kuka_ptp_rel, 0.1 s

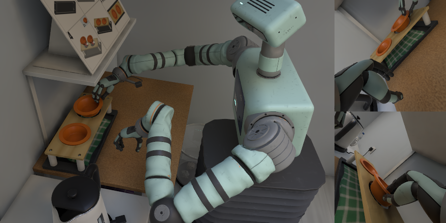R joints 42 52 -33 96 86 -32 -10, 599 -160 934, 40 38 -84, 59 60 55, 0, tips 13 34 104, 17 45 106, 4 45 105. L joints 56 37 -50 126 74 -125 113, 443 66 923, 0 0 -100, -99 12 0, 40, tips 12 -13 105, 18 -66 106, 3 -66 106. Torso joints 237. Base. Camera 331 772 1692, 0 -77 -64, -100 -6 7

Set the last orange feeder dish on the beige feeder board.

R: PTP_REL {A1 -0.18, A2 -0.31, A3 -0.21, A4 -0.34, A5 -0.21, A6 0.24, A7 -0.48}
R: GRIP(0.4)
R: SET_thumb({thumb_x -0.4, thumb_y -2.5, thumb_z 1.5})
R: SET_index({index_x -0.1, index_y 1.9, index_z 1.1})
R: SET_middle({middle_x 0.4, middle_y 1.7, middle_z 0.0})
L: GRIP(40.6)
